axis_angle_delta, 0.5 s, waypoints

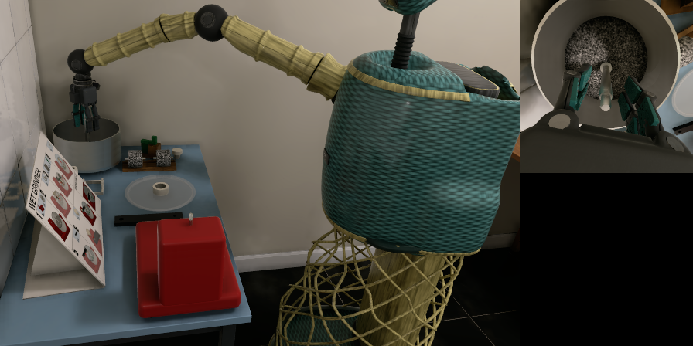R 972 -488 156, 0 0 -100, -76 66 0, 57. Base. Camera 563 1140 861, -14 -87 -47, -99 10 9

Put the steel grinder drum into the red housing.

position: 0.0 0.0 0.0; gripper: 0.0
base: 0.0 0.0 0.0
